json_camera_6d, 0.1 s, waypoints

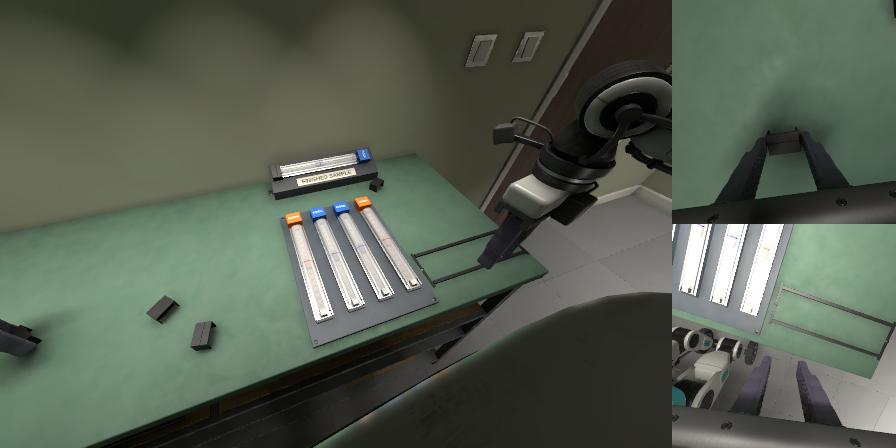R 286 55 426, 0 69 72, 87 -35 34, 38. L -607 219 450, 0 69 72, 88 34 -33, 53. Base. Head -24 46. Camera 498, 0 -70 -72
{"right": {"position": [0.286, 0.055, 0.426], "rotation": [-0.487, -0.630, 0.605, 0.873, -0.350, 0.340], "gripper": 0.038}, "left": {"position": [-0.607, 0.219, 0.450], "rotation": [0.470, -0.637, 0.611, 0.883, 0.338, -0.326], "gripper": 0.053}, "base": [0.000, 0.000, 0.000], "head": [-0.425, 0.802]}

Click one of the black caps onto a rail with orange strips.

{"right": {"position": [0.286, 0.055, 0.427], "rotation": [-0.489, -0.628, 0.606, 0.873, -0.353, 0.338], "gripper": 0.038}, "left": {"position": [-0.607, 0.216, 0.448], "rotation": [0.472, -0.635, 0.612, 0.882, 0.341, -0.326], "gripper": 0.033}, "base": [0.000, 0.000, 0.001], "head": [-0.409, 0.802]}
